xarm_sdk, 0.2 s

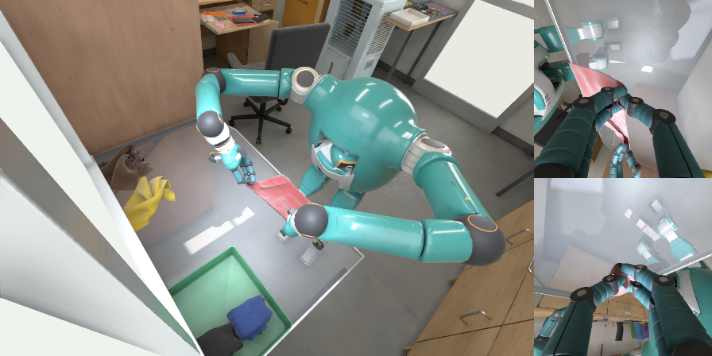R 436 -129 904, -29 44 -85, -81 -59 -3, 0, tips 0 -3 145, 12 5 148, -12 2 146. L 448 77 904, -33 -29 -90, 94 -12 -31, 0, tips 0 3 145, 12 -2 146, -12 -5 147. Base. Camera 814 227 1574, -50 -38 -78, -71 69 12
right.set_servo_cartesian([435.5, -128.8, 903.7, -177.9, 31.6, -53.1])
right.set_gripper_position(0)
right.move_thumb(0.0, -3.4, 144.8)
right.move_index(11.5, 5.3, 147.6)
right.move_middle(-11.5, 2.0, 146.3)
left.set_servo_cartesian([447.8, 77.3, 904.5, -161.2, 18.3, 88.7])
left.set_gripper_position(0)
left.move_thumb(0.0, 3.4, 145.0)
left.move_index(11.5, -2.3, 146.3)
left.move_middle(-11.5, -4.7, 147.4)
base.move(0.0, 0.0, 0.0)

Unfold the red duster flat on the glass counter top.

right.set_servo_cartesian([456.7, -132.4, 894.8, -178.4, 31.9, -55.8])
right.move_thumb(0.0, 18.5, 131.5)
right.move_index(11.5, -15.3, 136.7)
right.move_middle(-11.5, -15.1, 136.7)
left.set_servo_cartesian([469.2, 72.2, 894.5, -162.8, 20.3, 88.7])
left.move_thumb(0.0, -19.0, 131.2)
left.move_index(11.5, 15.3, 136.4)
left.move_middle(-11.5, 15.7, 136.6)
base.move(0.0, 0.1, 0.0)
